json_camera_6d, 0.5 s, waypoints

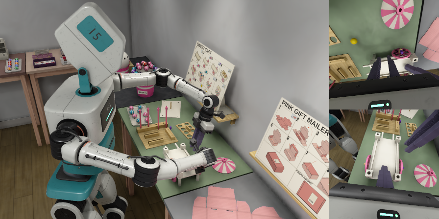R 108 276 1427, -24 34 91, 93 -18 31, 0. L 149 188 1521, -26 87 42, 35 49 -80, 24. Base. Camera 1054, 1 -85 -52
{"right": {"position": [0.108, 0.276, 1.427], "rotation": [-0.273, -0.924, 0.268, 0.932, -0.185, 0.313], "gripper": 0.000}, "left": {"position": [0.149, 0.188, 1.521], "rotation": [0.900, 0.062, 0.431, 0.349, 0.487, -0.801], "gripper": 0.024}, "base": [0.000, 0.000, 0.000]}

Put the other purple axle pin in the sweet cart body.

{"right": {"position": [0.107, 0.281, 1.430], "rotation": [-0.273, -0.922, 0.275, 0.931, -0.182, 0.315], "gripper": 0.000}, "left": {"position": [0.108, 0.132, 1.617], "rotation": [0.893, 0.061, 0.445, 0.362, 0.488, -0.794], "gripper": 0.024}, "base": [0.000, 0.000, 0.001]}
